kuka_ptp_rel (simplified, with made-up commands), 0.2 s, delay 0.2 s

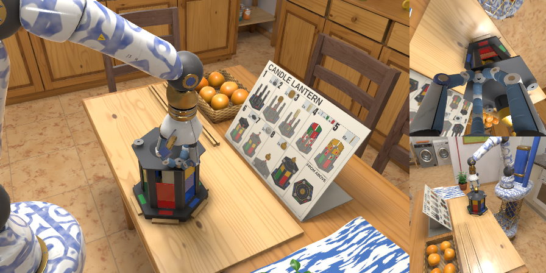R joints 9 15 -13 111 12 54 -109, 452 -114 204, 5 10 -99, 17 98 11, 18, tips 0 -15 144, 17 9 146, -15 8 145. Torso joints 498. Base. Camera -13 -537 763, 63 48 -61, 62 -78 3

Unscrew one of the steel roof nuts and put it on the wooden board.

PTP_REL {A1 3.30, A2 -0.15, A3 3.54, A4 0.09, A5 -0.98, A6 -0.32, A7 -21.62}
GRIP(5.0)
SET_thumb({thumb_x -1.0, thumb_y -13.8, thumb_z 5.3})
SET_index({index_x 22.9, index_y 12.6, index_z 13.7})
SET_middle({middle_x -20.2, middle_y 8.1, middle_z 10.9})
